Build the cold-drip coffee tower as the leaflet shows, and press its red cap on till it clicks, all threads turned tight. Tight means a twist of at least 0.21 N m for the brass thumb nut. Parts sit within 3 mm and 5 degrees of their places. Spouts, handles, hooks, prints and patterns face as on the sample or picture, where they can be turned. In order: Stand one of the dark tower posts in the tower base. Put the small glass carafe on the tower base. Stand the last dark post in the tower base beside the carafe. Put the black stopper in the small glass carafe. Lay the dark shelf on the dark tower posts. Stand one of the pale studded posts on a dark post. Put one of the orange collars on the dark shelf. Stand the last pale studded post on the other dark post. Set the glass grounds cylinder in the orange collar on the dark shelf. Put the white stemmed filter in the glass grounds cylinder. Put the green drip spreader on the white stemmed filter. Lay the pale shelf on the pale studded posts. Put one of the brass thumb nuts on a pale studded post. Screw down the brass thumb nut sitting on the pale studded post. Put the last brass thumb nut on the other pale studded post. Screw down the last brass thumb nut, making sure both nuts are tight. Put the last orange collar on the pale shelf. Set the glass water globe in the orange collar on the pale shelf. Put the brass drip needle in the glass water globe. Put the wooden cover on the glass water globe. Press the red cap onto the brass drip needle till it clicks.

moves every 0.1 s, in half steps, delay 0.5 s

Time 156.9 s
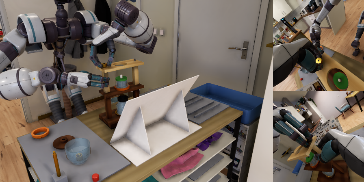C521 R458582502579525555557499418018t521539653i528576654m504577654e287590493 L459561502500600500596500527023t522465653i535420654m509422654e514557604

L498500500498404498500t500501500i499500500
L498500500498404498500t500494500i499504500m500503500
L498498500498402498500i500504500m500505500
L496500500498400498500t500494500i500504500m500505500
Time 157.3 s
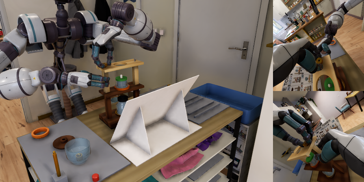C521 R458582502579526555557499418018t520539653i528577654m505578654e287590493 L460561504500600501563499578028t522466653i534417654m509419654e519555614

L496500498500398498500t499500500i500504500m500504500
L498500498500420496500t500501500i500504500
L498500496502460496500t501493498i500502499m500502499
Lt502479494i499506498m500508497
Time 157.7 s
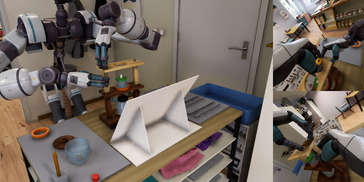C521 R458582502579526555557499418018t520539653i528577654m505578654e287590493 L459561504500600500489500599030t522467653i533416654m509417654e519554613

Lt503471491i498510497m500511495
Lt503472491i498511497m499512495
Lt503470490i498512496m499514494
Lt503472490i499511496m499513494
